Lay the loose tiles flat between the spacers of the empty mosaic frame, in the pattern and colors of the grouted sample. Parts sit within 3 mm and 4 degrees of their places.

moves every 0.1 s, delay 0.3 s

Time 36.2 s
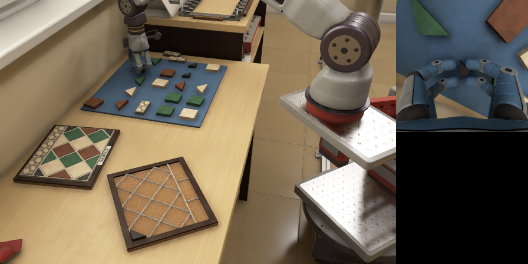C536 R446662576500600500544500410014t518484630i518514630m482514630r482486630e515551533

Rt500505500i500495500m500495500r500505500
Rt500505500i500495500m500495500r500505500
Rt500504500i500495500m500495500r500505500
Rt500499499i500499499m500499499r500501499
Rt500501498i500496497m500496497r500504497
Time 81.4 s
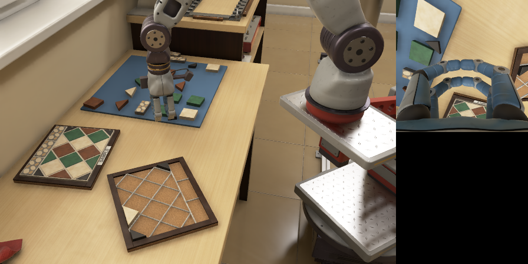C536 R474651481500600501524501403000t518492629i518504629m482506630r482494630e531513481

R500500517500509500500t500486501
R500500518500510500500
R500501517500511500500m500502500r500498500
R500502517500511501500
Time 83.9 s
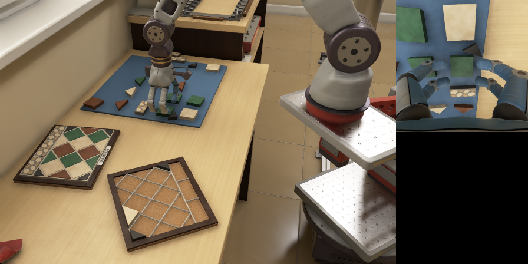C536 R473658505500600500473500404048t519468631i518532631m482532631r482468631e526518496

R500507500
R500505500
hold
hold
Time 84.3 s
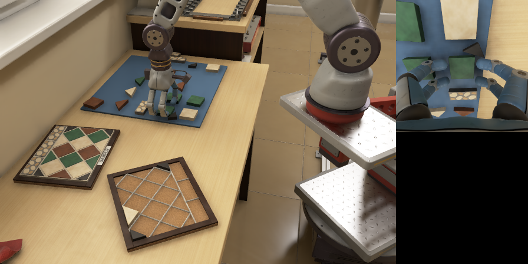C536 R472661506500600500473500404048t519468631i518532631m482532631r482468631e524520496

R500500500
hold
Rt500501500i500498500m500498500r500502500
Rt500504500i500495500m500495500r500505500
hold
Rt500504500i500495500m500495500r500505500
Ri500498499m500498499r500502499
Rt500504499i500494498m500495498r500505498
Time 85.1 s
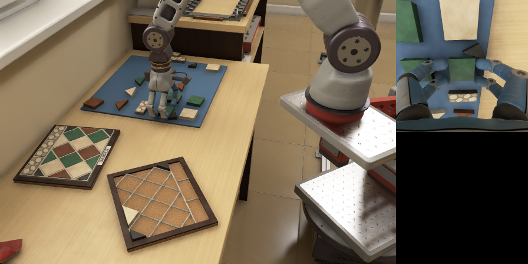C536 R472662506500600500473500404045t519470631i518531631m482530631r482470631e523521496

Ri500494497m500494497r500506497
Rt500504498r500505498
hold
Rt500505498
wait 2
R500499500
R500496500
R500490499
R500486496500501500500
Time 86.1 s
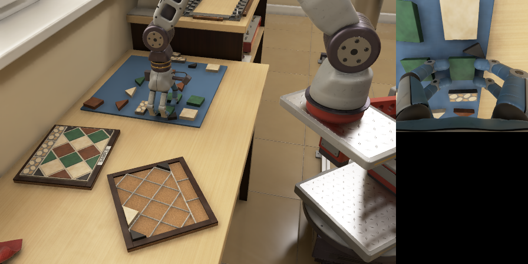C536 R472662506500600500473500404040t519472631i518528630m482528630r482473630e524520496

R500481489
R499479480500502500500
R498483467
R498489457500502500500
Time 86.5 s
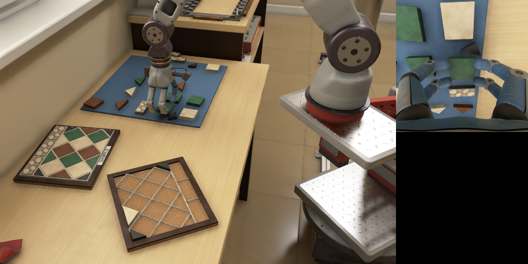C536 R472658504500600500472500404040t519472631i518528630m482528630r482473630e526518496

R498494452500502500500
R498498451500502500500
R497500451500502500500
R497500451500502500500
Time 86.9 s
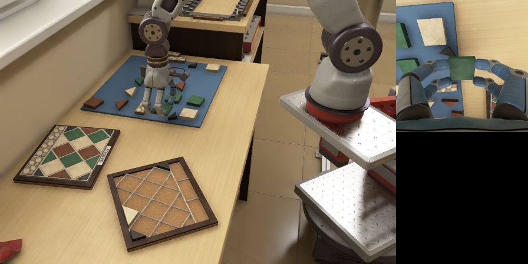C536 R472651489500600500470500405040t519472631i518528630m482528630r482473630e530514488

R498500451500502500500
R498500451
R497500451499502500500
R498500451
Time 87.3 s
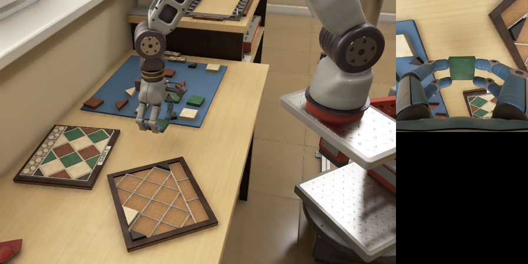C536 R470651468500600501467501406040t519472631i518528630m482528630r482473630e530514476

R498500451499502500500
R497500451500502500500
R498502451500502500500
R498504452499502500500
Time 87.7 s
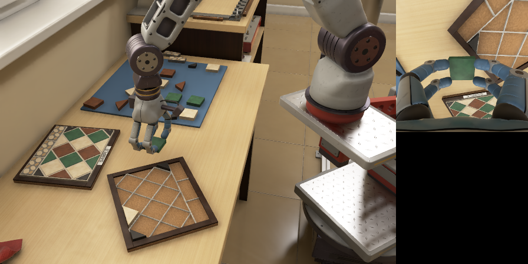C536 R469651446500600501464500407040t519472631i518528630m482528630r482473630e529517465

R498508461499502500500
R498512472
R499511484500502500500
R500509493
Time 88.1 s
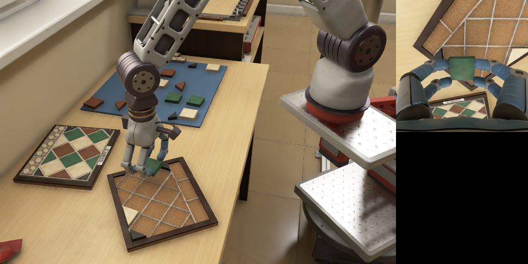C536 R469652428500600501462500408040t519472631i518528630m482528630r482473630e529521453

R500505498
hold
hold
hold
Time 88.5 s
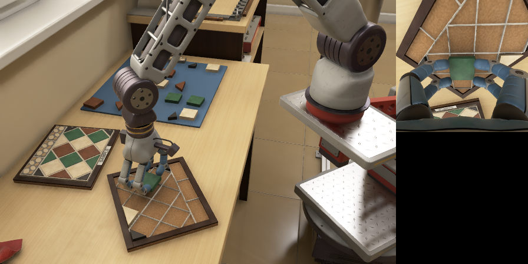C536 R468656420500600501459501409040t519472631i518528630m482528630r482473630e527525448

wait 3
R499504501500501500500
R498507502
R498509502
R499508501
R500508500
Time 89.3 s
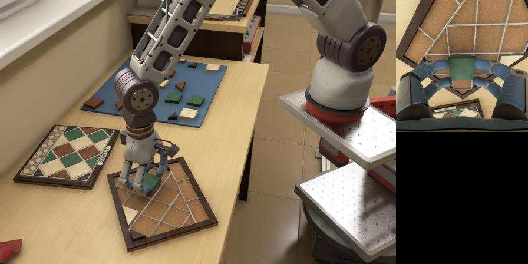C536 R468657420500600500459500409040t519472631i518528630m482528630r482473630e526526448

R500505500
hold
R500500500
hold
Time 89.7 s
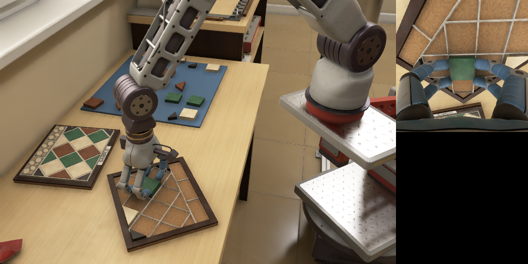C536 R467661420500600501459501409040t519472631i518528630m482528630r482473630e524528447

hold
R500500500t500503499i500497500m500497500r500502500
R500501500t500499500i500499500m500499500r500501500
R500500500i500501500m500501500r500499500
R500498500
R500493501t500498500i500502500m500502500r500498500
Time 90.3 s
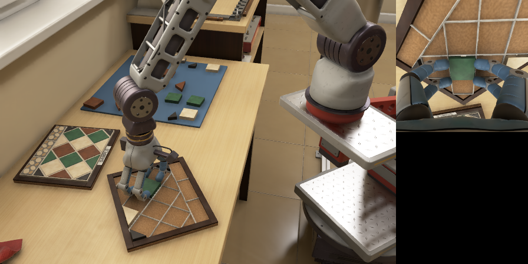C536 R467662420500600500459501409040t519472631i518528631m482528630r482473630e524528447

R501487503t500497500i500503500m500503500r500496500
R503481510500499500500
R506479519500498500500
R509482530500498500500
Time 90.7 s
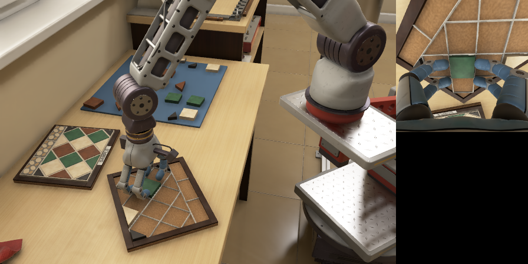C536 R467660420500600500459500409043t519470631i518530630m482529630r482471630e524528447

R512488539500498500500
R514494545500498500500
R514498546500498500500
R514500546500498500500
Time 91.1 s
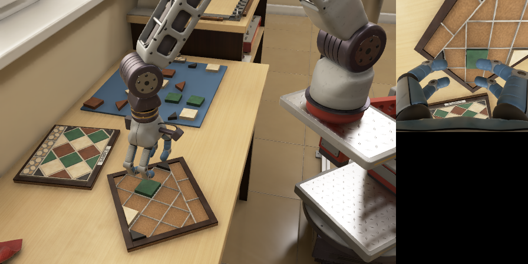C536 R471652430500600500461500408047t519468631i518531630m482531630r482468630e529520453

R514500546
R514500546500498499500
R514500546
R514499546501498500500
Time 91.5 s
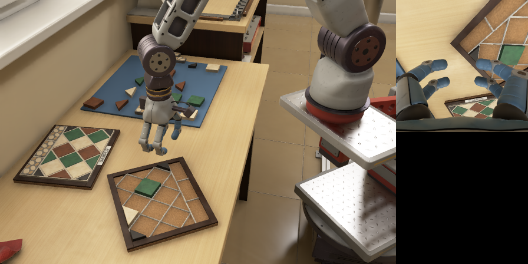C536 R477651450499600500464499407047t519468631i518532630m482531630r482468630e533514464

R514500546501498500500
R515500546501498500500
R514501546500498500500
R514502546500498500500
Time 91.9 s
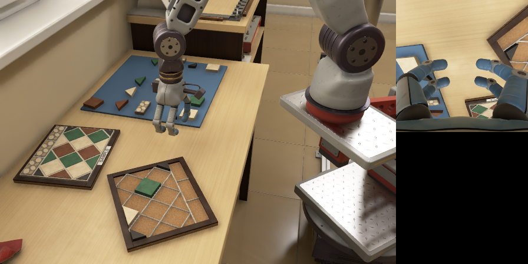C536 R483651470500600500466500406047t519468631i518532630m482531630r482468630e535510475

R513505544
R511509536501498500500
R508513527
R505512515501498500500
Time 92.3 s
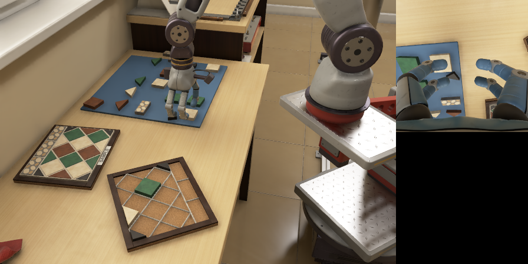C536 R489652490500600499469499405047t519468631i518532630m482531630r482468630e538508486

R503509506
R501505501500499500500
R500502500
hold
